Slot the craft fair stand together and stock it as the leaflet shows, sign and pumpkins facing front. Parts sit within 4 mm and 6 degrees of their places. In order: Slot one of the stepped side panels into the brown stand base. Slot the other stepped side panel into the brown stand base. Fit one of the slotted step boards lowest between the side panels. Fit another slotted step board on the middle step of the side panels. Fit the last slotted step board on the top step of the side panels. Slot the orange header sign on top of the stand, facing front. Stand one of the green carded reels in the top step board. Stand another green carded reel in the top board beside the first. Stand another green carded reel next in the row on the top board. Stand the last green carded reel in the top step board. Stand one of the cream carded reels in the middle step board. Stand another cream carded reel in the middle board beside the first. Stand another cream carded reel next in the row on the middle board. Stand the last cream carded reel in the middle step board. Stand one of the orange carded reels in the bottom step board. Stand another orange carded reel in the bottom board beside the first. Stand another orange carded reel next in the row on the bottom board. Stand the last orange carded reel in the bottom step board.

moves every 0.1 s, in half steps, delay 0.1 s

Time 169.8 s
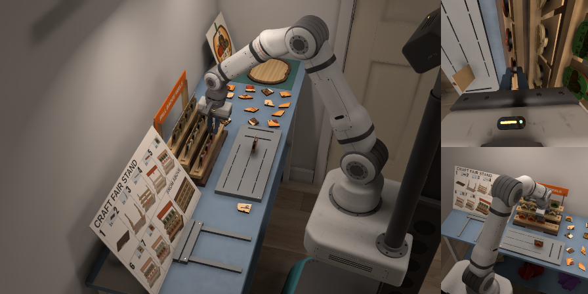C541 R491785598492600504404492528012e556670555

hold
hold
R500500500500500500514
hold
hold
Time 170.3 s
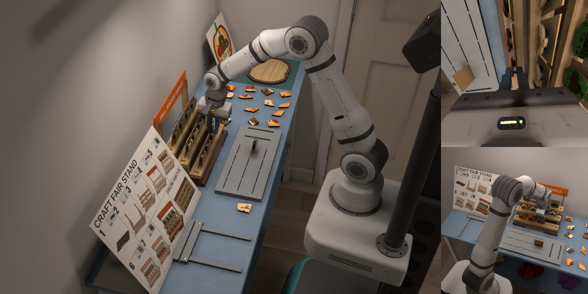C541 R491785598492600504404492528018e556670556

hold
R501494499
R501482499
R503466500
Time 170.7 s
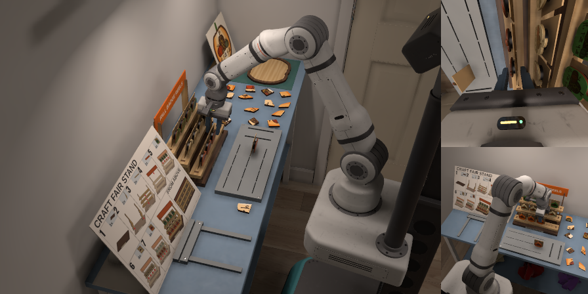C541 R491784597493600504404492528026e557670555

R506456500
R520460498
R539472495
R564490494
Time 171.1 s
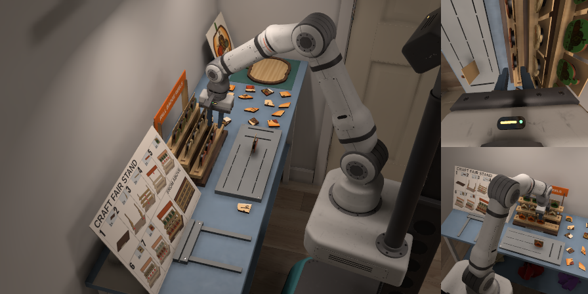C541 R495776597492600504404492528026e562666552

R585504493
R598516493
R602524491
R595526492
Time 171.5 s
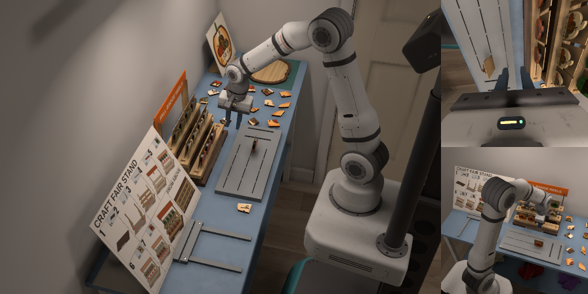C541 R514779595492600504404491528026e573661549

R583526493
R563526495
R543522497
R526518499
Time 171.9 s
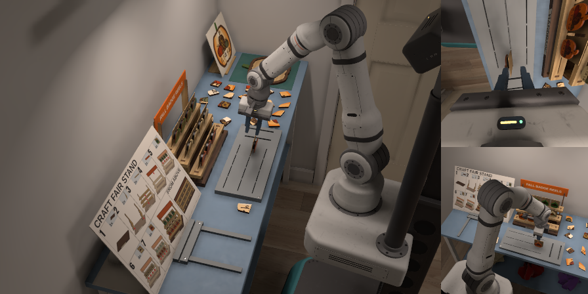C541 R528784594492600503404491528026e578659548

R513514499
R504510499
hold
hold
